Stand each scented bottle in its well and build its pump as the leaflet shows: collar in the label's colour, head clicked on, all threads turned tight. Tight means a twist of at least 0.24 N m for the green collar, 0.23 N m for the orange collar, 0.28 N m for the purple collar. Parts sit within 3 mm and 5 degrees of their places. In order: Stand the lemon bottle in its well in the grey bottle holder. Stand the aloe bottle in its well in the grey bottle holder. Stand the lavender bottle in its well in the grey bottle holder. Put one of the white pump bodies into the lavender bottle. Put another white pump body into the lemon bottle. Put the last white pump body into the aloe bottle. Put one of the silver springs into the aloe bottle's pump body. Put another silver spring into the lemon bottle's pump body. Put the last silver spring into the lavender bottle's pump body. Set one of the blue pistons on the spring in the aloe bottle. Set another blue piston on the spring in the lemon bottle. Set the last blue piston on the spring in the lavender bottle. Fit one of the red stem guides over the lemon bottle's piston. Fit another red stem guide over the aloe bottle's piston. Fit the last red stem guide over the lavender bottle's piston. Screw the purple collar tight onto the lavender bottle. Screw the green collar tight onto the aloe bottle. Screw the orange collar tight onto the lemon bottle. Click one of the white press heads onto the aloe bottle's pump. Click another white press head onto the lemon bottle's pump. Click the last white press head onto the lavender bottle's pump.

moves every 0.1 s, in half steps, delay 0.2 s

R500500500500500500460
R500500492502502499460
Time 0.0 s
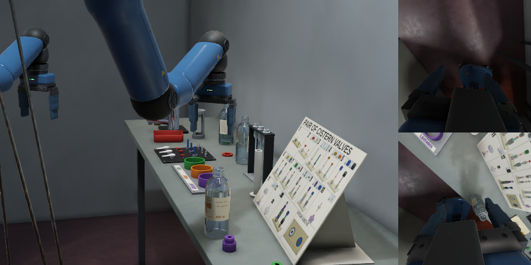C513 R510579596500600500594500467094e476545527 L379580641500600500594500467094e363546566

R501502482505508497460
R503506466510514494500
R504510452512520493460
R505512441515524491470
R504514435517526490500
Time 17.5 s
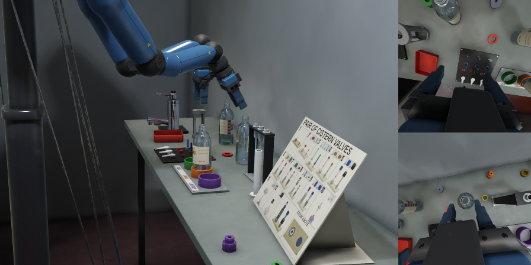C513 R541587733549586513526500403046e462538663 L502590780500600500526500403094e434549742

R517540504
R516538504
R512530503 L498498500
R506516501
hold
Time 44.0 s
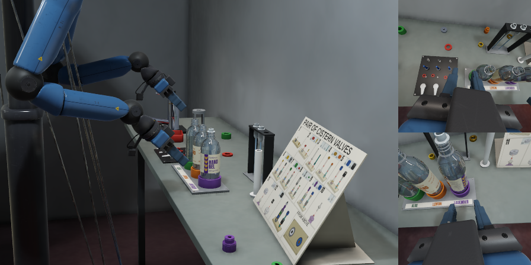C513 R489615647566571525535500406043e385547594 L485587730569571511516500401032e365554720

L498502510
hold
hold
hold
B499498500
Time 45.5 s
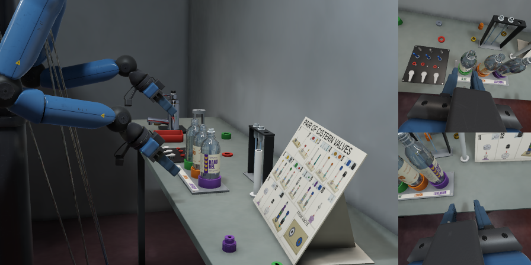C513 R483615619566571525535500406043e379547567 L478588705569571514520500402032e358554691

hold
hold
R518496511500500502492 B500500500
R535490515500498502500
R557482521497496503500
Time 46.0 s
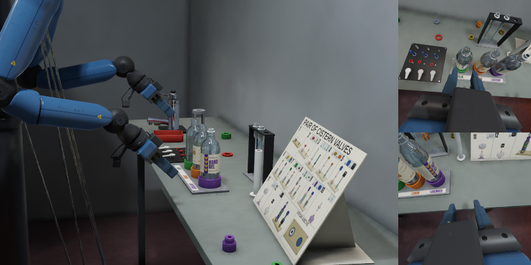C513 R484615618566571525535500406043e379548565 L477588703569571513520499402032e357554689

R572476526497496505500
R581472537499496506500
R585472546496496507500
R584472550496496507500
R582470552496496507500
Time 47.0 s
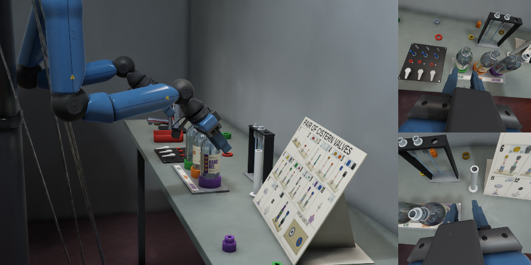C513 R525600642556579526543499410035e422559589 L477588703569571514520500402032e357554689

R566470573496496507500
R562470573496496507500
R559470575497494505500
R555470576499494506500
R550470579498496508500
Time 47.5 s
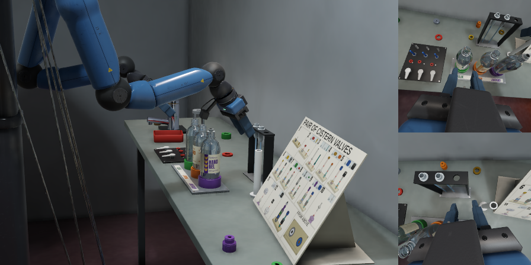C513 R544593662549583525547499412035e447553605 L477588703569571514520500402032e357554689

R547472576497496505500
R540476568497496503500
R526482550499498504500
R515488531
R507494514
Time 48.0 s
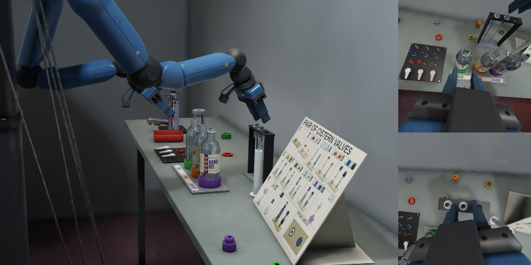C513 R556586680544587524550499413035e464539620 L477588703569571514520500402032e357554689

R501496502500498500500
hold
hold
hold
hold
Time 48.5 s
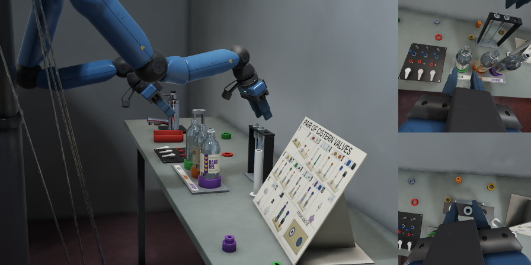C513 R556585682543587525550500414035e466537621 L477588703569571514520500402032e357554689

hold
R498516493
R497532489
R496536493
R499530498
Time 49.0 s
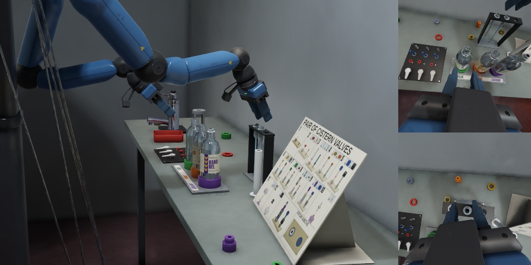C513 R556589681543587525550500414035e465538621 L477588703569571514520500402032e357554689

R500518500500502500500
R500506500
hold
R498498500500500500475
hold
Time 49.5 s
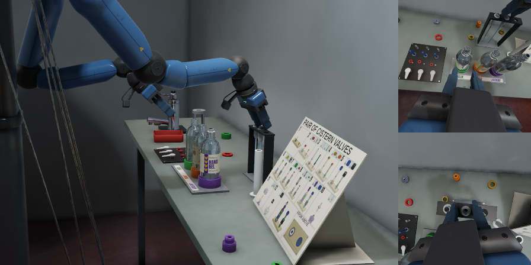C513 R556593681543587524550500413035e465538620 L477588703569571514520500402032e357554689

R500500500
hold
hold
hold
R500498500
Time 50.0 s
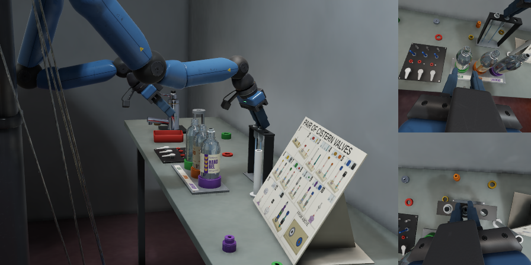C513 R556593681543587524550500413015e465538621 L477588703569571514520500402032e357554689

R500482500500500500494
R500460500
R500436500
R500414500
R500402500
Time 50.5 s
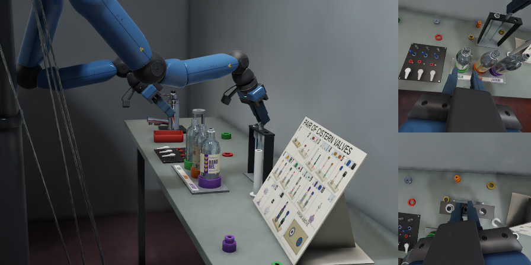C513 R556585681544587525550500413015e465538621 L477588703569571514520500402032e357554689

R500398500
R500396500
R500400500
R498414500500498500500
R494428499
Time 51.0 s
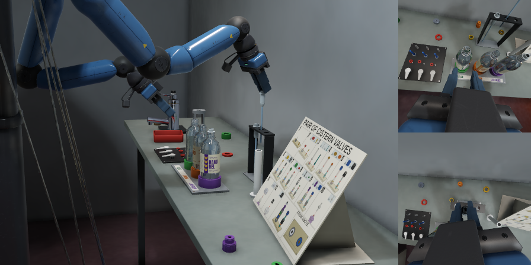C513 R556557681544587525550500413015e469534623 L477588703569571514520500402032e357554689

R485434492500496500500
R472434487500494500500
R457432483500492500500
R440432485500490502500
R424448491500488502500
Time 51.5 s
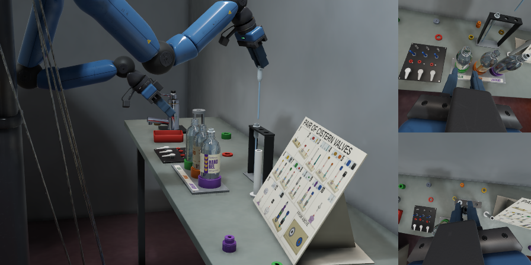C513 R550538678543586527554500416015e470532624 L477588703569571514520500402032e357554689

R412468498500486500500
R407494509500486500500
R402518519500486502500
R405536525500488502500
R409546526500490502500
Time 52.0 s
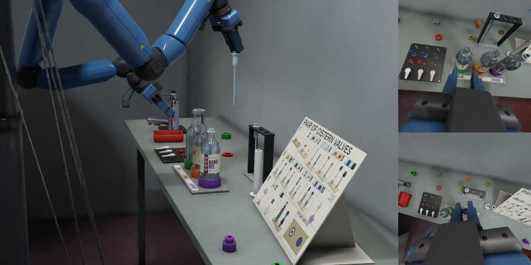C513 R526532679539586532564500423015e461539624 L477588703569571514520500402032e357554689

R422548523500490500500
R437548519500490500500
R458540512
R478528507500496500500
R491514502
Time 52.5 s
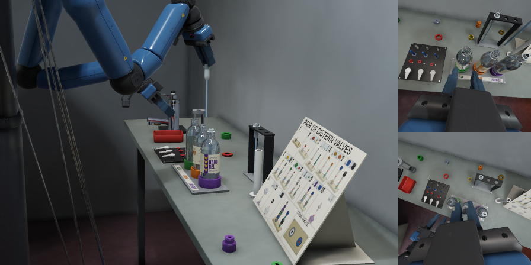C513 R507544685536587535570500428015e447548621 L477588703569571514520500402032e357554689

R498504501
hold
hold
hold
R500508498
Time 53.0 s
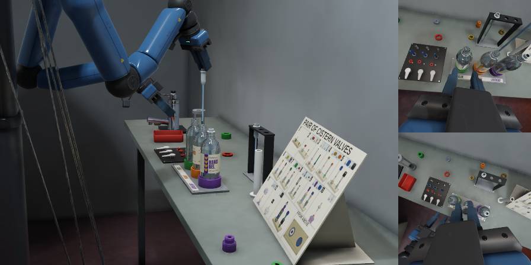C513 R506546685536587535571500429015e446548620 L477588703569571514520500402032e357554689

R500518498500500502500
R500530500
R500542500
R500558500
R500570500
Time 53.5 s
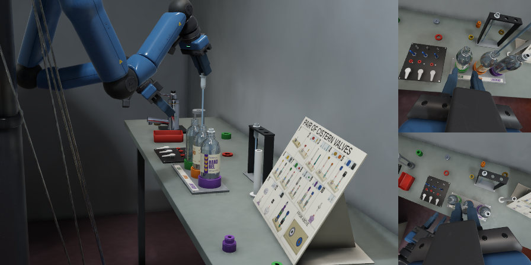C513 R506552685535587535571500429015e444550617 L477588703569571514520500402032e357554689

R498582500
R498590500
R498586500
R500576498
R500564500
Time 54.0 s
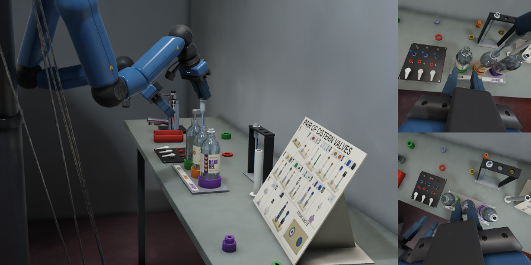C513 R506575685535587535570500429015e437555609 L477588703569571514520500402032e357554689

R498556500
R498546500
R500536500
R500522500
R500512500
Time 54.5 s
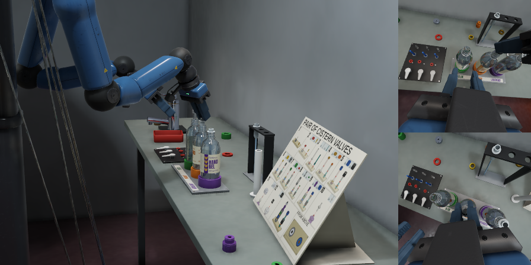C513 R506589685535587535571500429015e434556606 L477588703569571514520500402032e357554689

R500506500
hold
hold
R500500500500500500517
hold
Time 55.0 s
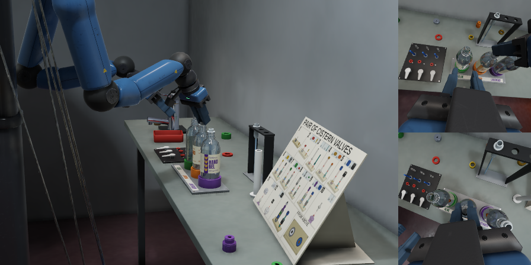C513 R506591685535587535571500429015e433556606 L477588703569571514520500402032e357554689

hold
hold
hold
hold
hold
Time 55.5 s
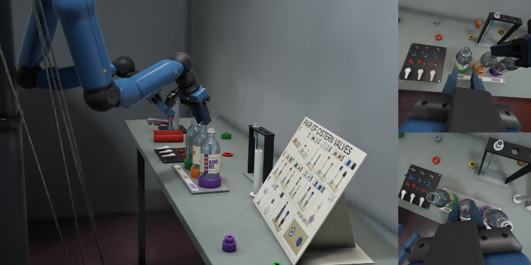C513 R506591685535587535571500429032e433556606 L477588703569571514520500402032e357554689

hold
R500490500 L494504499
R502476500 L483512496
R514464502500502500504 L469524492
R532458504500504500500 L453536490
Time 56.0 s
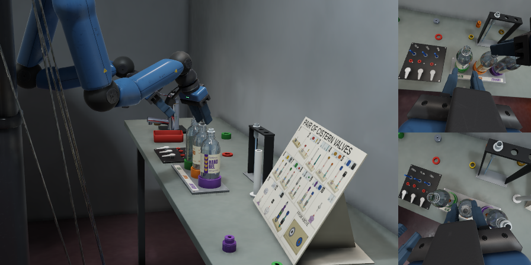C513 R506589685535587535571500429032e434556606 L475589702569571514520500402032e355553689

R552466507500508500500 L445544488
R573482512500512500500 L447544489
R587496514500514500500 L457536491
R592504513500516500500 L471524493
R594508513500516500500 L484514496
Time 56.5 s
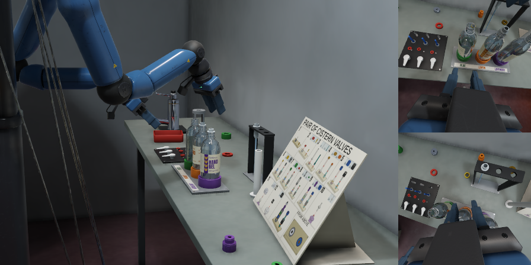C513 R522582688538587532564500423036e445551614 L462600700569571514520500402032e342547691

R594510513500514500500
R588508512500514498500
R578506510500514498500
R562506508500510500500
R542504506500506500500
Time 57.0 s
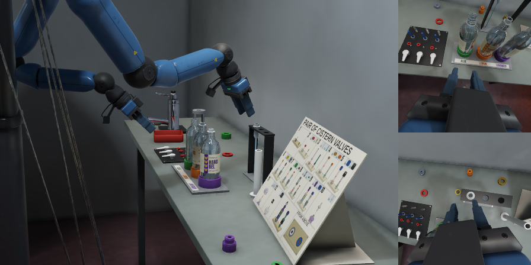C513 R547585691542587526553500415036e461539624 L460602699569571514520500402032e341546691

R522502503500504498500
R508500500
hold
hold
hold
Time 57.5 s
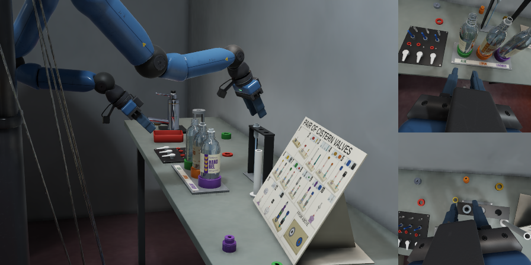C513 R553585692543587525550500413036e465535626 L460602699569571514520500402032e341546691

hold
hold
hold
hold
R502500500
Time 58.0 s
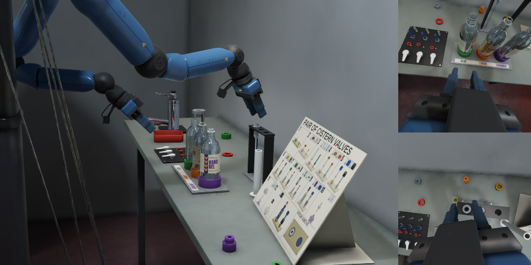C513 R553585692543587525550500413036e465535626 L460602699569571514520500402032e341546691

hold
R500498500
hold
hold
R500518500
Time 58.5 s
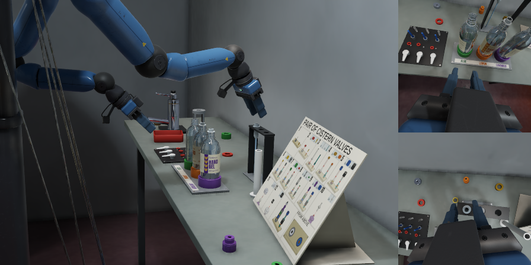C513 R553585692543587525550500413036e465535626 L460602699569571514520500402032e341546691

R502534500
R502536500
R502528500
R500516498
hold
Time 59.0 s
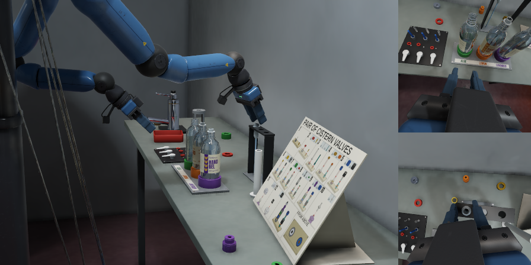C513 R553592692543587525550500413036e466534627 L460602699569571514520500402032e341546691

R498500500
hold
R500500500500500500474
hold
hold
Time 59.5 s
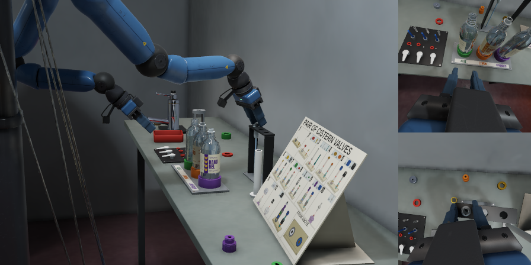C513 R553593692543587525550500413036e466534627 L460601699569571514520500402032e341546691

hold
hold
hold
R498500500
hold
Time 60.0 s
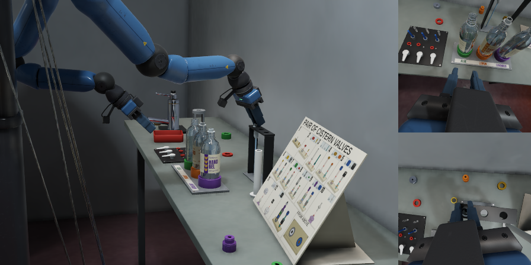C513 R553593692543587525550500413015e466534627 L460602699569571514520500402032e341546691

R500490500500500500494
R500472500
R500448500
R500424500
R500408500
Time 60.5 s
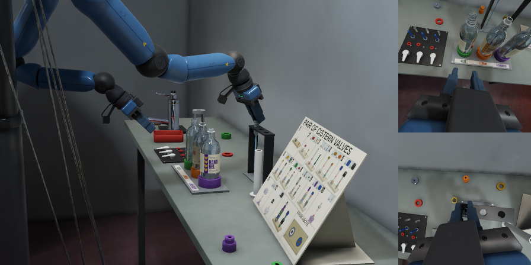C513 R553587692543587525550500413015e466535627 L460602699569571514520500402032e341546691

R500400500
R500398500
R502398500
R500408500
R497422497
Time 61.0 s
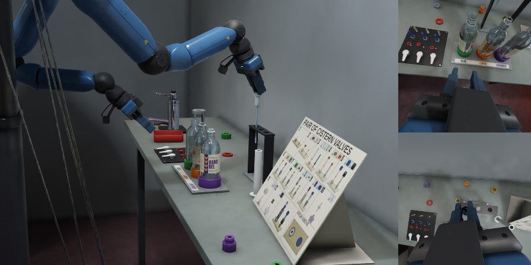C513 R553560692543586525550500414015e468531629 L460602699569571514520500402032e341546691

R488432497500498500500
R474438496500494500500
R453442496500492500500
R434448500500490502500
R417458512500488502500
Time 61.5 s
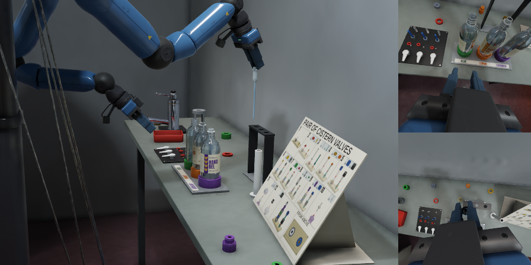C513 R547541691542586527553500415015e469530630 L460602699569571514520500402032e341546691

R407478524500486500500
R405496534500486500500
R403510541500488502500
R406518544500490502500
R408524545500490500500
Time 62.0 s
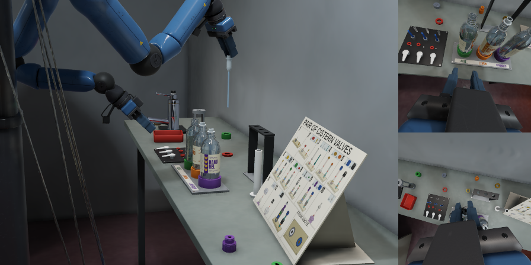C513 R523536698539587532563500422015e458535633 L460602699569571514520500402032e341546691

R413526540500488500500
R425530535500490500500
R446530525500492500500
R467524516500494500500
R483514508
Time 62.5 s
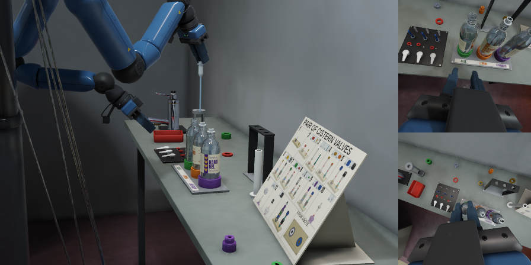C513 R501543708536587535570500428015e447541634 L460601699569571514520500402032e341546691

hold
R500502500
hold
hold
hold
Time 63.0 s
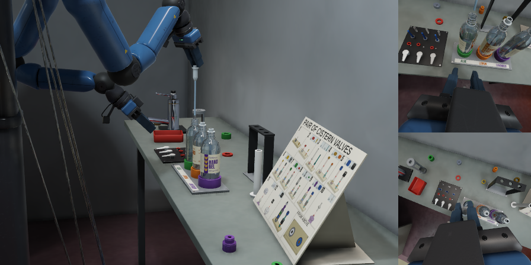C513 R499545709535587535571500429015e445542633 L460602699569571514520500402032e341546691

R500508500
R500518500
R499530498
R499540498
R498556500
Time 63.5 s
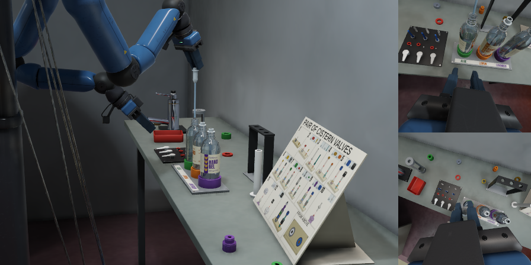C513 R499549709535587535570500429015e444543632 L460602699569571514520500402032e341546691

R500570500
R500582500
R500588500
R499586498
R499578498
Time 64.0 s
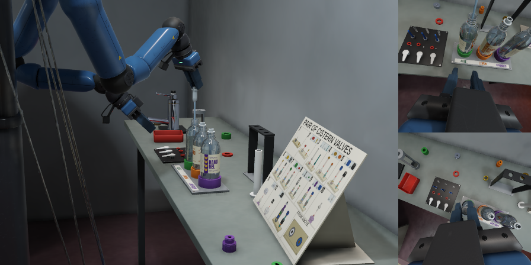C513 R499570709535587535570500429015e440548625 L460602699569571514520500402032e341546691

R500566500
R500556500
R500546500
R498536500
R498524500
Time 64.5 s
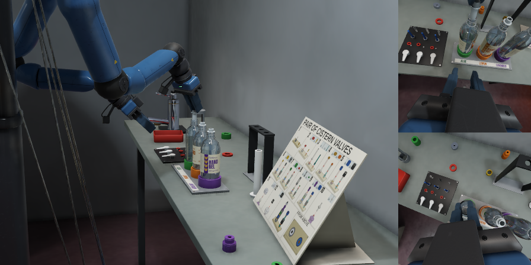C513 R499587709535587535571500429015e438550621 L460602699569571514520500402032e341546691

R500514500
R500506500
hold
hold
R500500498500500500517
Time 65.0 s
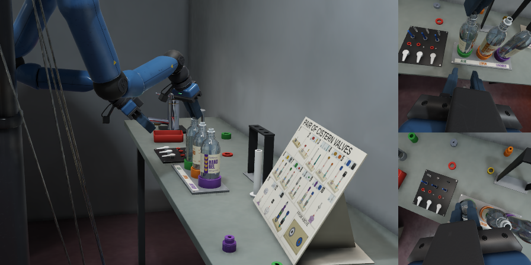C513 R499591709536587535571500429015e437551620 L460601699569571514520500402032e341546691

hold
R500500500
hold
hold
hold
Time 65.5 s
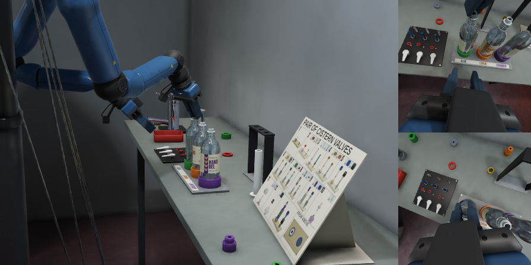C513 R499591709535587535571500429025e437551620 L460602699569571514520500402032e341546691

hold
hold
R500494500 L504502507500500502496
R499486498 L513506522499498504500
R497474489 L522510543499494506500
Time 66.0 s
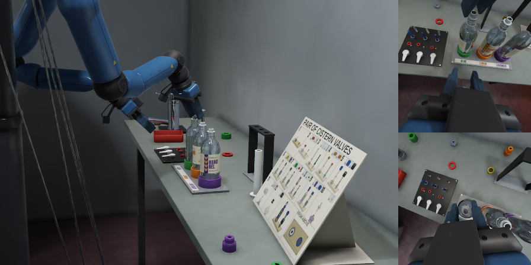C513 R499591709536587535570500429032e437551620 L461602700569571513520500402032e341546690

R496464476 L534514562496492507500
R499460456500504502500 L540518576495492511500
R503464433499508504500 L544522586497490514500
R509476416497512503500 L546522588497490514500
R518486404495516505500 L546520588497490514500
